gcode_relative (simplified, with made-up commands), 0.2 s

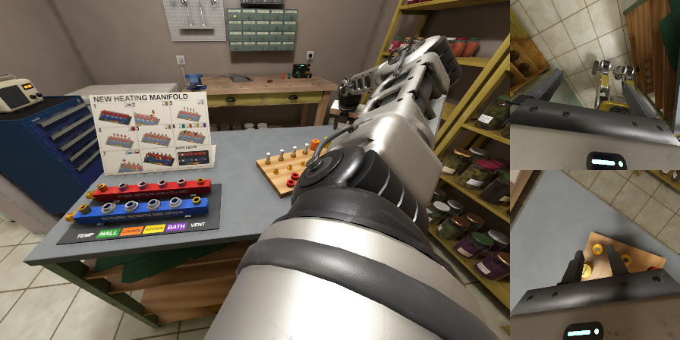R 73 -862 113, -5 -46 -89, -99 11 0, 42. L 306 264 318, 0 0 -100, 0 -100 0, 110. Base. Head -62 38. Camera 81 -76 427, 37 -69 -62, -88 -47 0

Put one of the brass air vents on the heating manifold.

T1 G91 G1 X-1.5 Y-7.9 Z-21.3 A-2.3 B0.2 C-3.9 S42.0
